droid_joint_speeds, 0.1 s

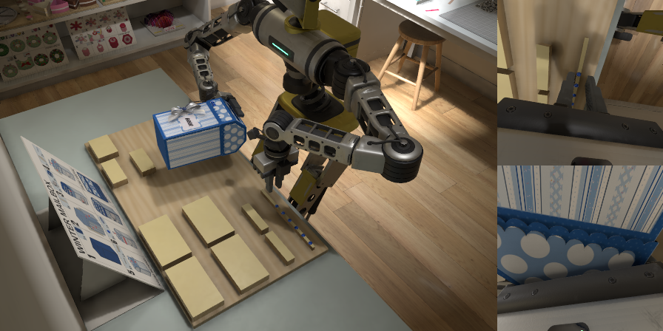R joints 26 50 -67 129 -47 9 -24, 295 32 140, 19 98 1, 38 -7 -92, 105. L joints 86 72 -92 137 -95 86 -27, 300 247 98, 0 -1 -100, -100 4 0, 19. Torso joints 380. Base. Camera 854 924 1018, -41 -59 -70, -83 56 2

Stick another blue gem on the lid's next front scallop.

[0.01, 0.00, -0.01, 0.01, -0.01, -0.01, 0.00, 0.36, -0.23, 0.16, -0.14, -0.08, -0.28, -0.26, -0.17, 0.83, 0.000, 0.000, 0.000, 0.00]
